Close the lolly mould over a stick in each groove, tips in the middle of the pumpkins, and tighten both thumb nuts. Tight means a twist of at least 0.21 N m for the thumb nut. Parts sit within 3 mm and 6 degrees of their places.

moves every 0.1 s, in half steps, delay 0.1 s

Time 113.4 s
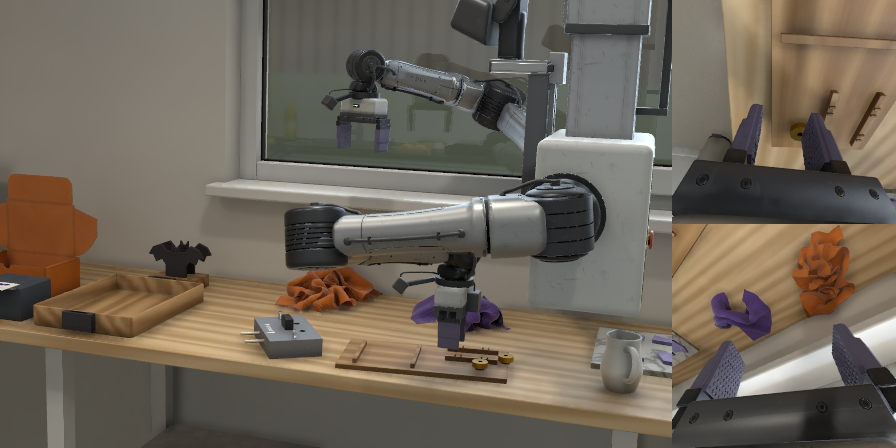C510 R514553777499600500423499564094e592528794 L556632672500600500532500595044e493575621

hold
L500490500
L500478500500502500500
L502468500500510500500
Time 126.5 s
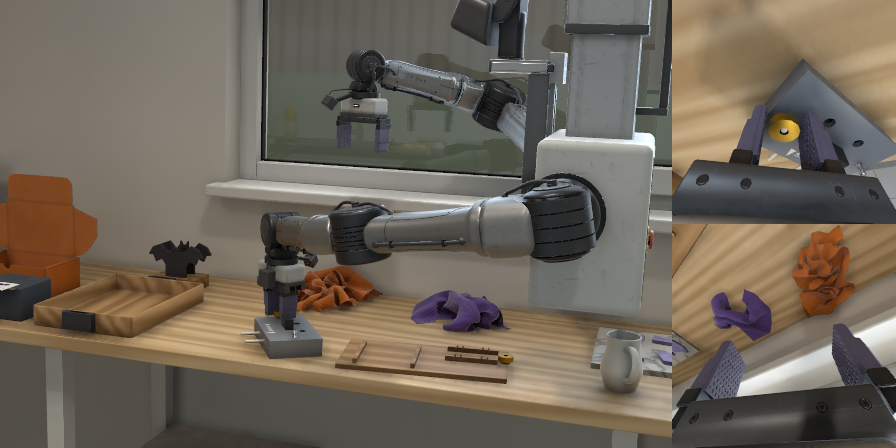C510 R514553777499600500423499564094e592528794 L473637729500600500576500435037e512579658

L500500500500378500500
L500500500500378500500
L500500500500378500500
L500500500500380500500
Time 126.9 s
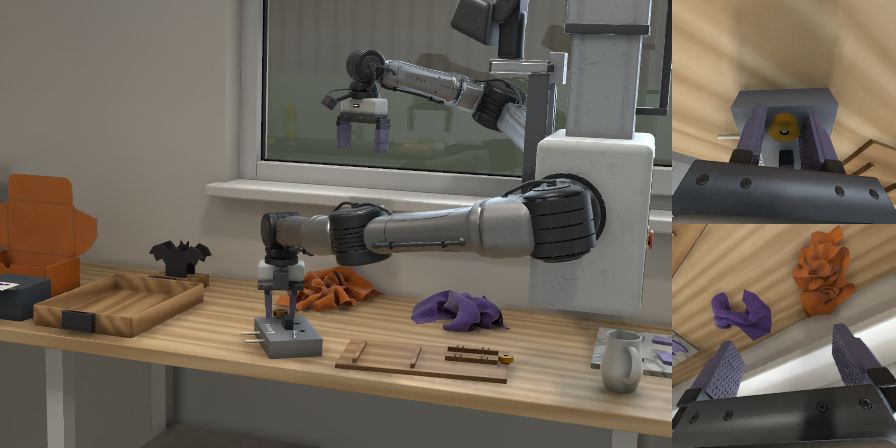C510 R514553777499600500423499564094e592528794 L473637729500600500599500514037e512579658

L500500500500378500500
L500500500500378500500
L500500500500378500500
L500500500500378500500
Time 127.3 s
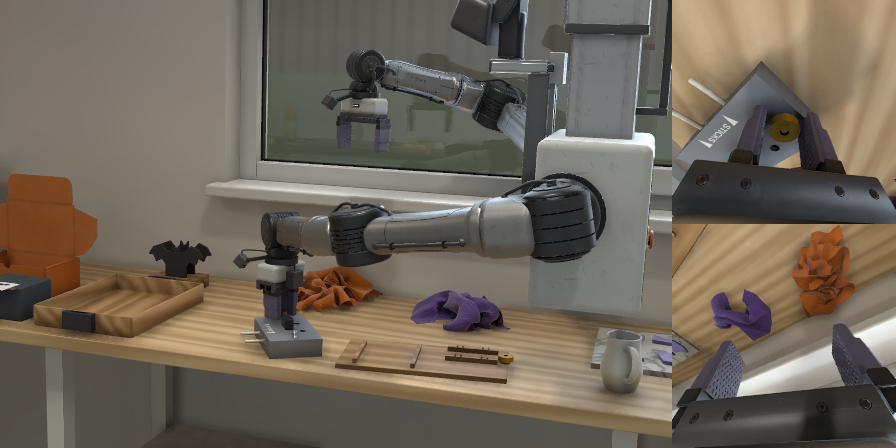C510 R514553777499600500423499564094e592528794 L473637729500600500554500584037e512580658

L500500500500378498500
L500500500500378498500
L500500500500378500500
L502500500500380500500
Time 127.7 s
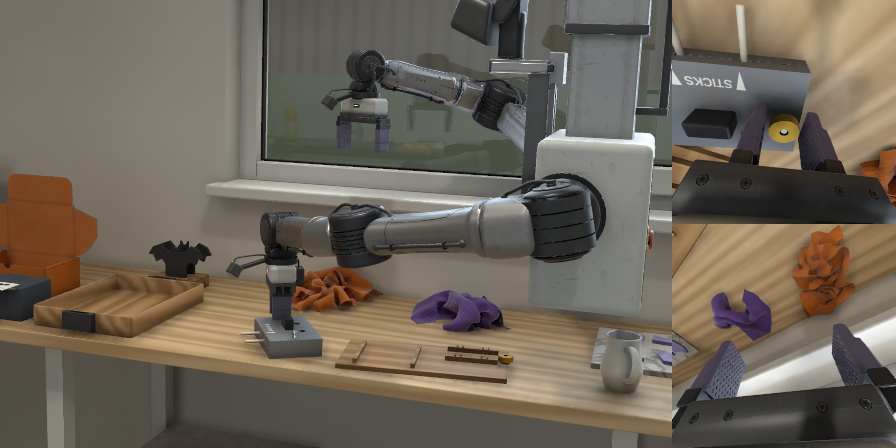C510 R514553777499600500423499564094e592528794 L473637729500600500472500596037e512580658

L500502500500378500500
L500502500498382500500
L500500500498416500500
L500498500500462500500
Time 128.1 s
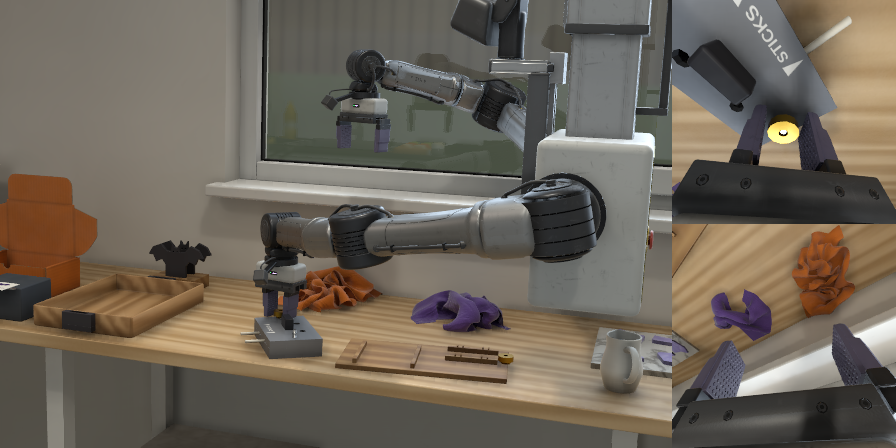C510 R514553777499600500423499564094e592528794 L473637729500600500410500544037e512580658

hold
hold
L502500500500502500463
hold
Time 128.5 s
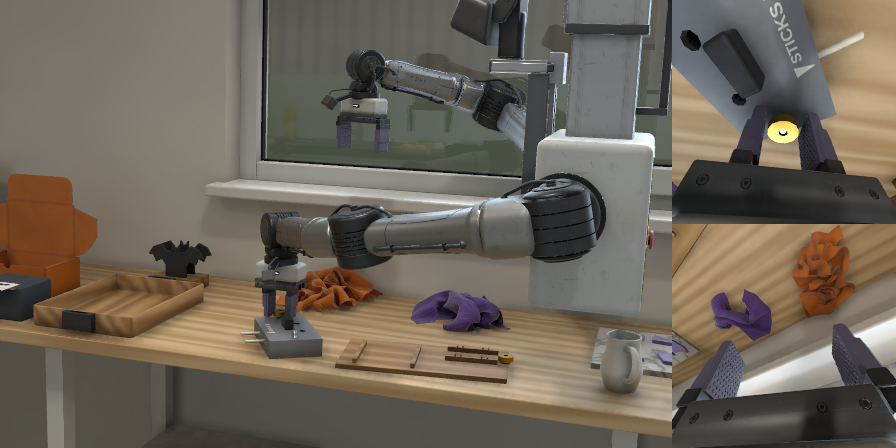C510 R514553777499600500423499564094e592528794 L473637729500600500407500537037e512580658

hold
hold
hold
hold
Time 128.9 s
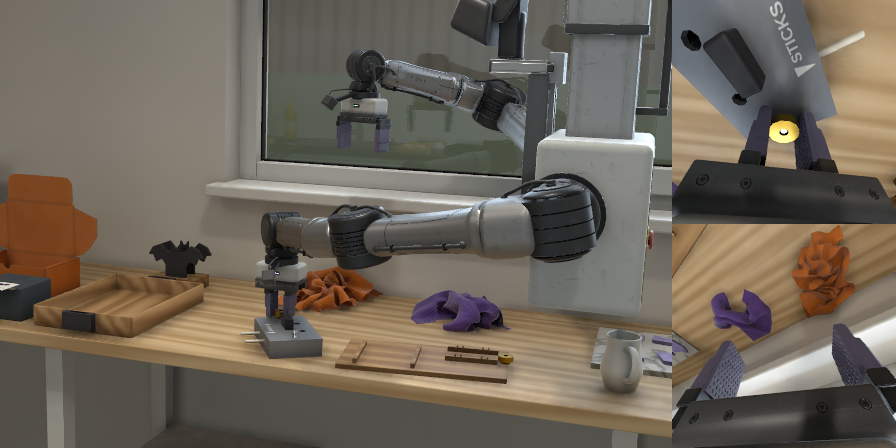C510 R514553777499600500423499564094e592528794 L473637729500600500407500537027e512580658

L500500500500502500500
L500500500500538500500
L500500500500586500500
L500500500500616500500
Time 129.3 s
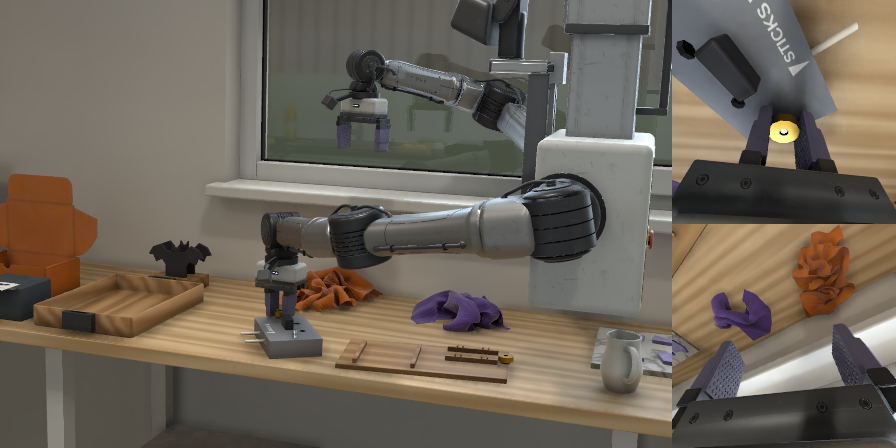C510 R514553777499600500423499564094e592528794 L473637729500600500415500552027e512580658

L500500500500622500500
L500500500500622500500
L500500500500624500500
L500500500500624500500
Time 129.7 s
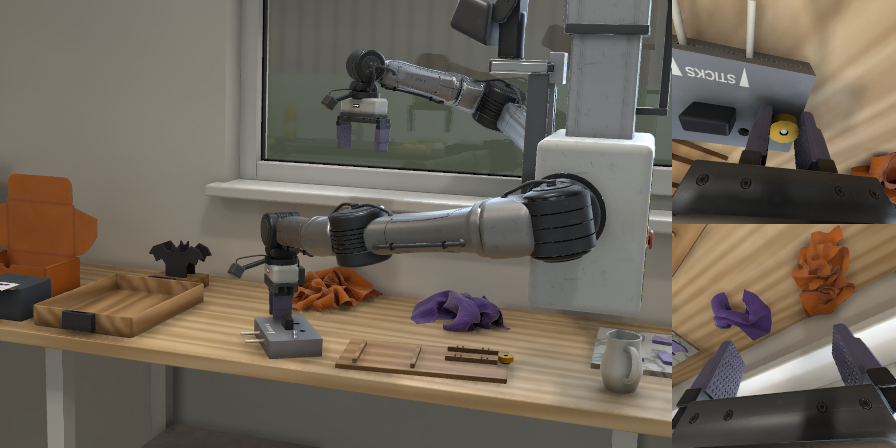C510 R514553777499600500423499564094e592528794 L473637729500600500484500599027e512580658

L500500500500624500500
L500500498500624500500
L500500498500624500500
L500500498500624500500
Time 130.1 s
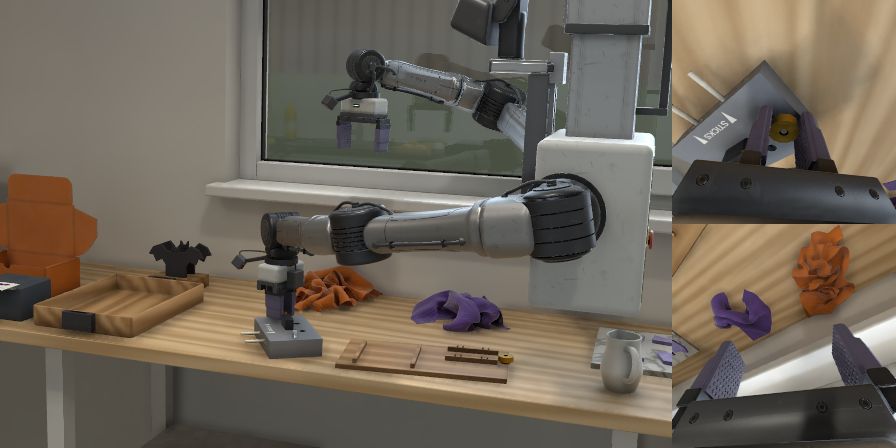C510 R514553777499600500423499564094e592528794 L473637729500600500565500576027e512579658

L500500498500622500500
L500500498500622500500
L500500498500624500500
L499500498500624500500
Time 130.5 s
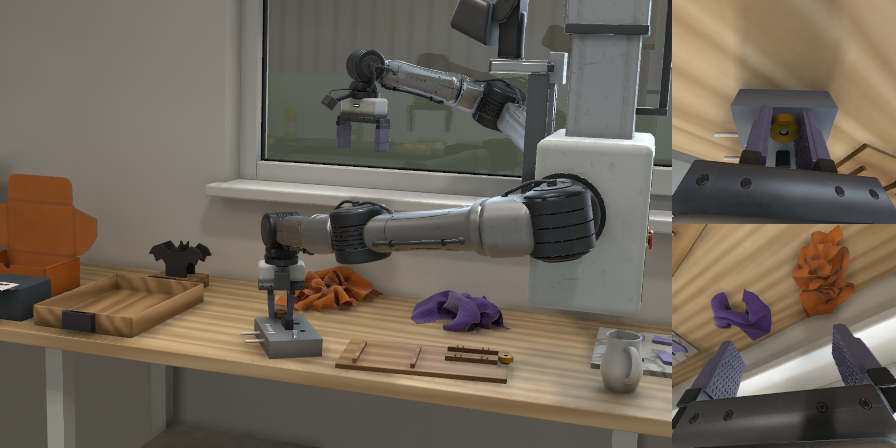C510 R514553777499600500423499564094e592528794 L473637729500600500600500500027e512579658

L499500498500624500500
L499500498500622500500
L499500498500622500500
L499500498500624500500
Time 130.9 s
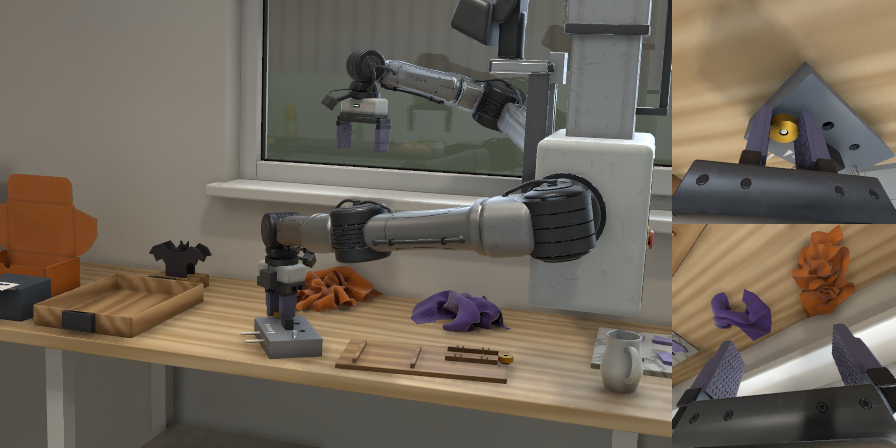C510 R514553777499600500423499564094e592528794 L474637729500600500572500431027e512579658

L499500498500624500500
L498500500500624500500
L498500500500620500500
L498500500500584500500
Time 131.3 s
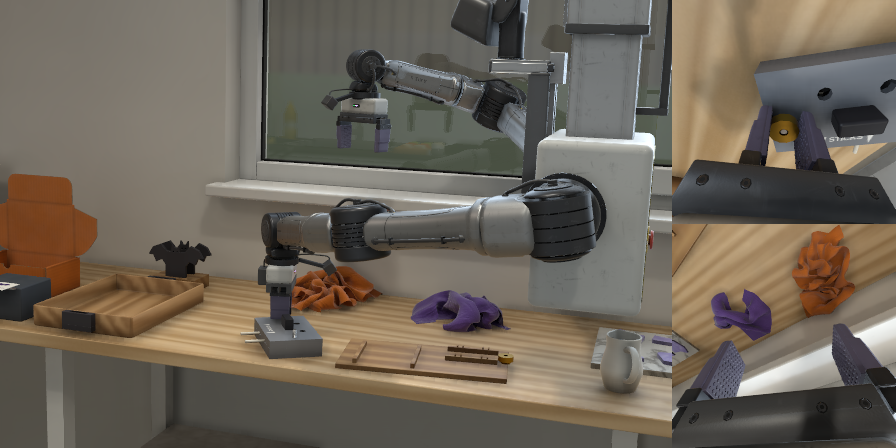C510 R514553777499600500423500564094e592528794 L474637729500600500483500401027e512578658

L498500500500538500500
hold
hold
L498500500500500500510
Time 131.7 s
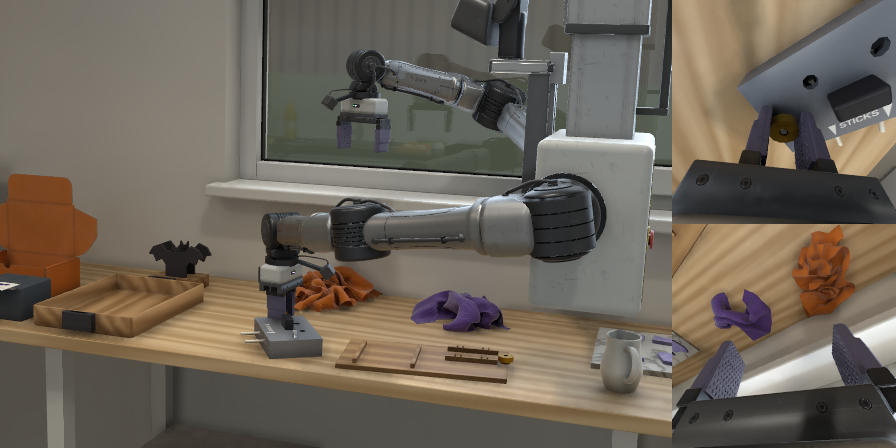C510 R514553777499600500423500564094e592528794 L474637729500600500457500410027e512578658

hold
hold
hold
hold
hold
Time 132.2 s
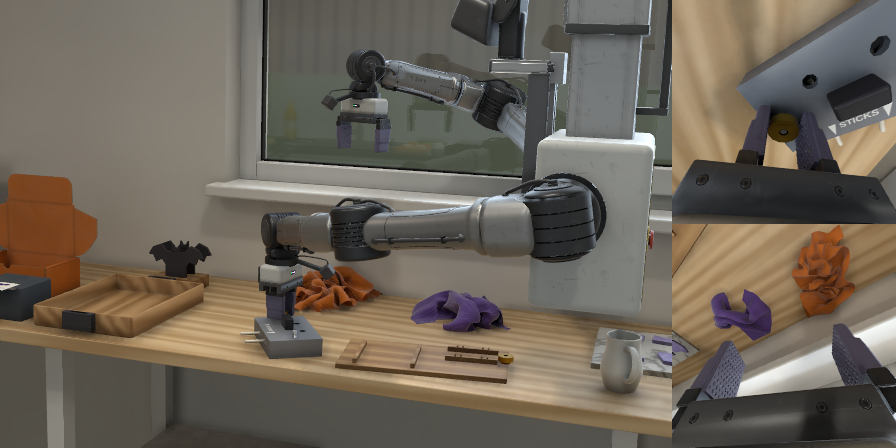C510 R514553777499600500423499564094e592528794 L473637729500600500457500410035e512578658

L502502500500496500500
L502500500500460500500
L500500500500416500500
L500500500500386500500
